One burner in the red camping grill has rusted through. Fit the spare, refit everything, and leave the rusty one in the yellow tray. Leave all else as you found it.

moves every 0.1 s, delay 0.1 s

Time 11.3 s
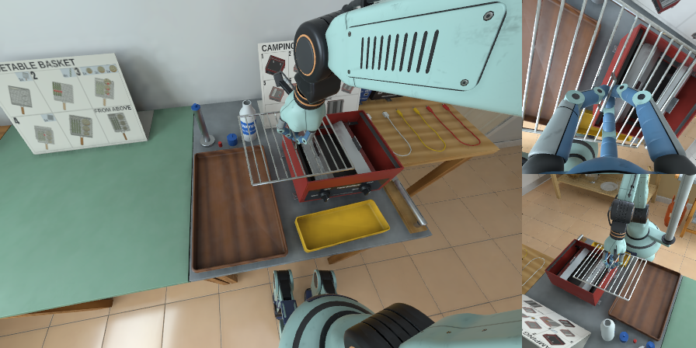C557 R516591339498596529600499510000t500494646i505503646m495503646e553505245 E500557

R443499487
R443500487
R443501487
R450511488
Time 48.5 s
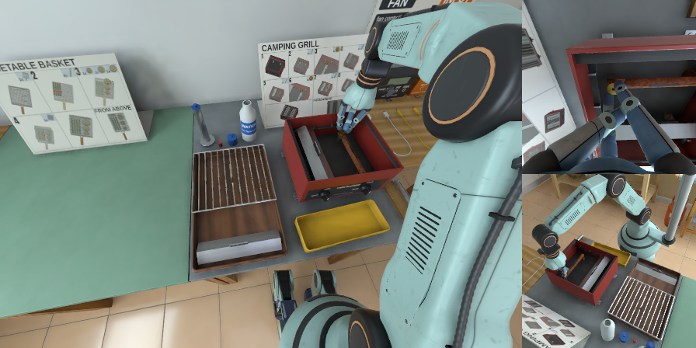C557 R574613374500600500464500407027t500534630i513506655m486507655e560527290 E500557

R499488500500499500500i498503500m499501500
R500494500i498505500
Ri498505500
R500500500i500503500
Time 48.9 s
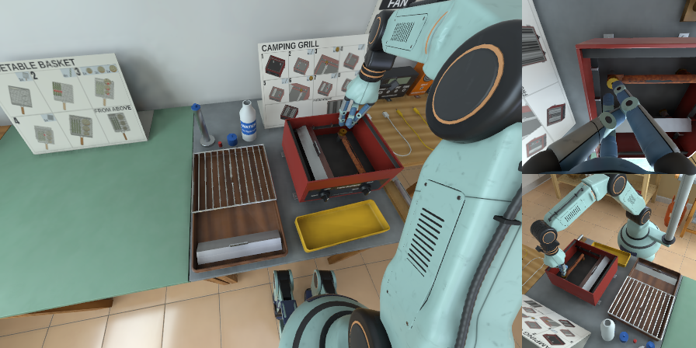C557 R574610374500600500465500406027t500534630i510509655m485507655e560527290 E500557

Ri503503501
Ri503502500
hold
R501502500500513500500
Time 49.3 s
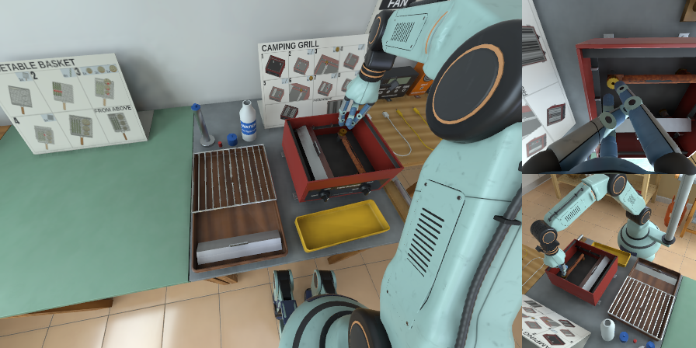C557 R574610374500600500465500406029t500534630i512512655m485508655e560527290 E500557

R502506499500535500500i501501500
R503507498500550500500
R503505497500556500500
R502502496500556499500
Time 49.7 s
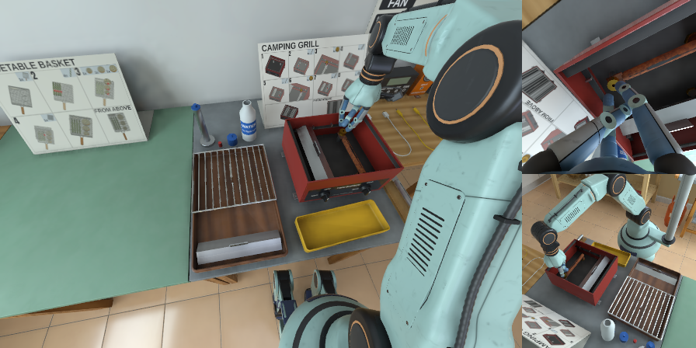C557 R575612373500600500415500448030t500534630i513512655m485508655e560527290 E500557

R501501495500556499500
R500501495501556500500
R500500496501556500500
R499500496500556500500
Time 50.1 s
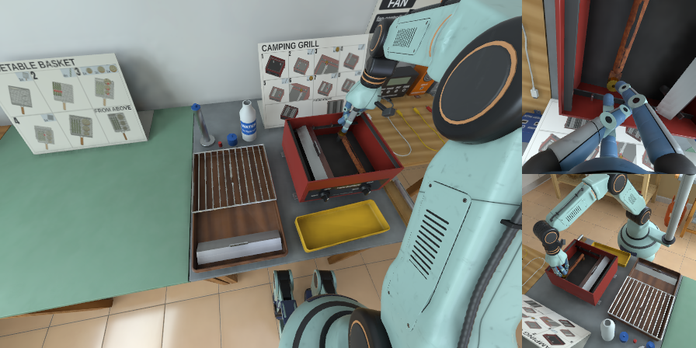C557 R575612371500600501404500529030t500534630i513513655m485508655e560525288 E500557

R498501496500556500500
R497501497500555500500
R496501497500557500500
R496501498500556500500
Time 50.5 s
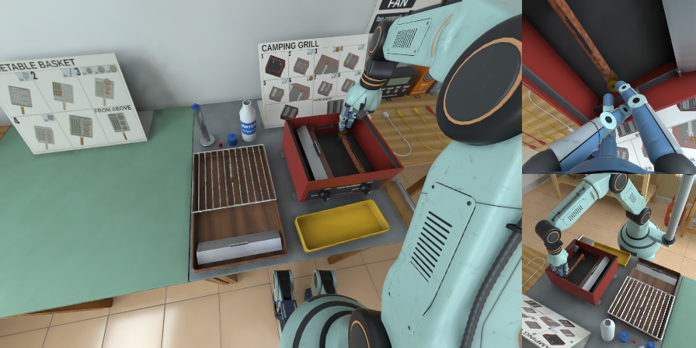C557 R574613370501600500458500591030t500534630i513513655m485508655e560524287 E500557

R496501499500556500500
R496501500500555500500
R496501501500556500500
R496501502500556500500
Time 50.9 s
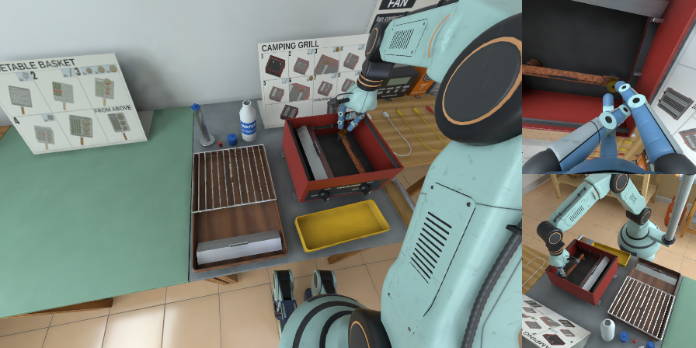C557 R572613370500600500539500592030t500534630i513513655m485508655e559524287 E500557

R496500503501557500500
R497500504501556500500
R498501504500555500500
R499502504500556500500
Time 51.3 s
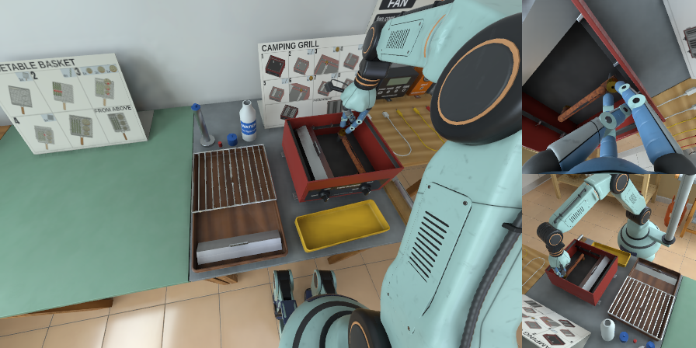C557 R571613371500600500595500532030t500534630i513513655m485508655e559525288 E500557

R500501504500556500500
R501500504501557500500
R501501504500556499500
R502501504500556499500
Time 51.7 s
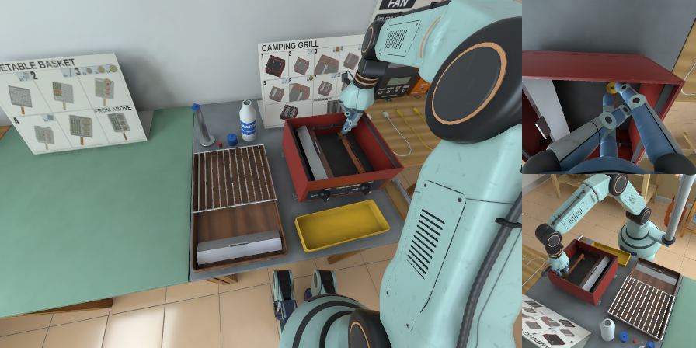C557 R571614373500600500586500450030t500534630i513513655m485508655e559526290 E500557

R503501504500555500500
R504501502501555500500
R504501501501556500500
R503503501500543500500
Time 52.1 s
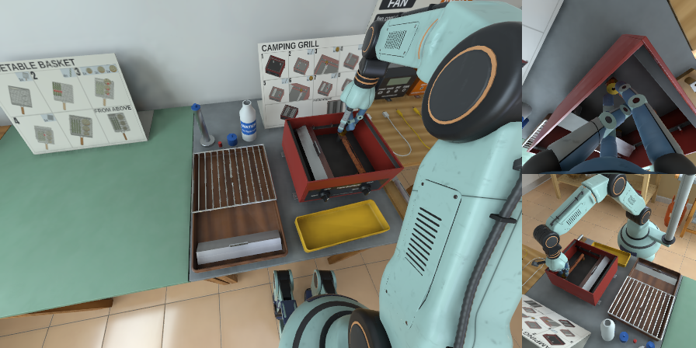C557 R573614374500600500521500402030t500534630i513513655m485508655e560527291 E500557

R502507501500522500500
R500508500500493500500
R497505499500465500500i499499500
R496505499500449500500m501501501
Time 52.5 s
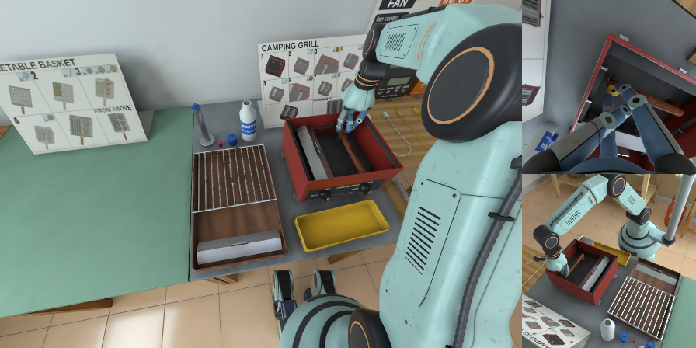C557 R573615374500600500525500403030t500534630i512513655m484506655e560527291 E500557

R496505498500444500500
R496505497499443500500i501498500m502503500
R497505496499442500500m501505500
R498505496499442501500m499507501
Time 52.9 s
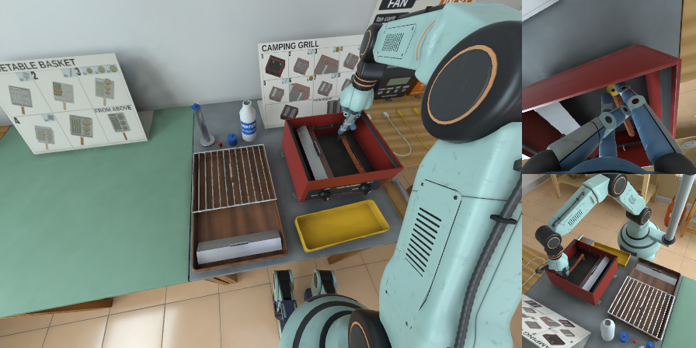C557 R571615373501600500588499453029t500534630i512513655m485504655e559527290 E500557

R499505496500442501500m501506501
R500505496500442501500m501506500
R501505495499443500500i500498500m501507500
R502505496499443500500m502507500
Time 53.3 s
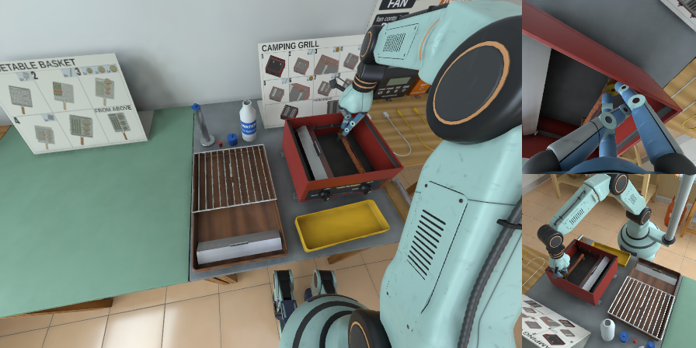C557 R571615371501600501594499534028t500534630i513512655m486505655e559525289 E500557

R502505497499442500500
R503506497499442501500i500498500
R504506498499442501500m499509501
R504506499499442500500
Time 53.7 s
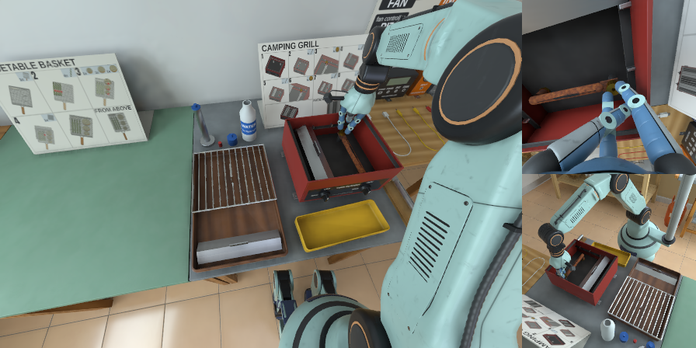C557 R573615370500600501536499593028t500534630i513513655m487505655e559524288 E500557

R504506500499443500500m498509500
R505506501499443500500m498509500
R505506502499442500500m497509500
R503506502499443500500i499499500m496509500
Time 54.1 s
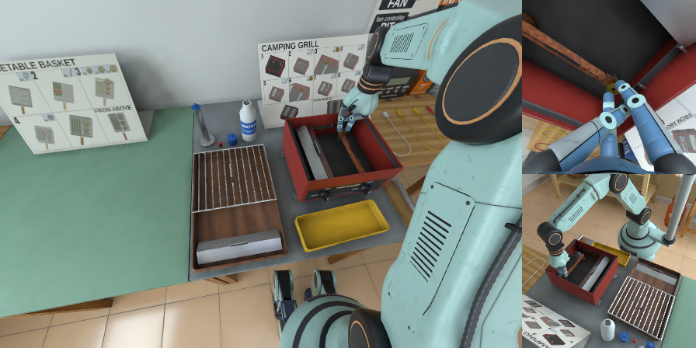C557 R575615370500600501455499589028t500534630i514512655m488507655e560525288 E500557

R503506503499442499500i498499500m496509500
R502506504499442499500m495509500
R501506504499443500500m493509500
R501506505499442500500i501500500m492510500
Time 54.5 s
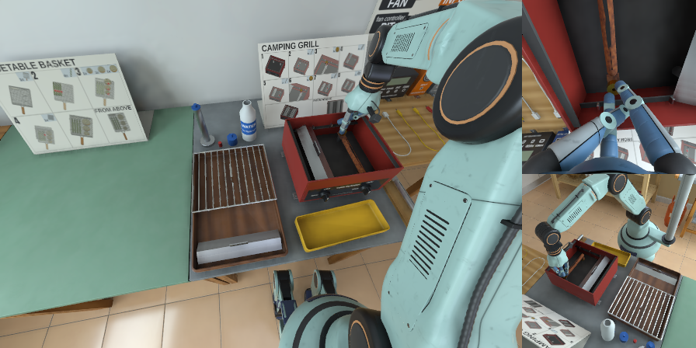C557 R576615372500600501403500526030t500534630i512512656m485510655e560526289 E500557

R500506505499442499500i501500500m493508499
R499506506500442499500m489508500
R498505506500442499500m495503500
R498505505500442499500i501496500m499500501
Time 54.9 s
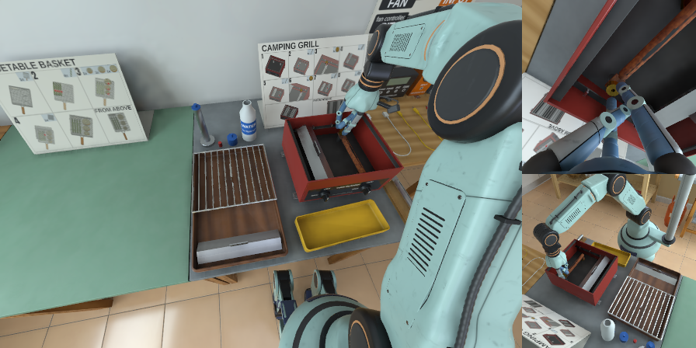C557 R575615373500600500417500444039t500534630i512516656m477518655e561527291 E500557

R497505504500443500500i501494500m506492501
R497499504500455500500m507491501
R498489503500477500500i500493500m506492500
R499483501i496495499
